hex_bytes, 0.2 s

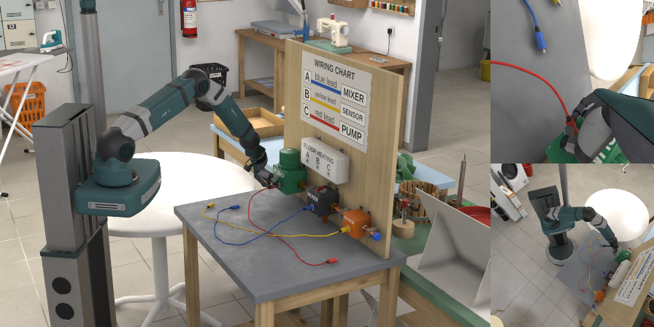R 110 970 2270, 71 69 -14, -35 53 77, 3, tips 19 34 106, 19 59 108, 6 45 62. Base. Camera 1857, 0 36 93, 100 1 0

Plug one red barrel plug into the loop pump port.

7F7801809800800800FFF8068267E67FE7E17E8800800800800800800
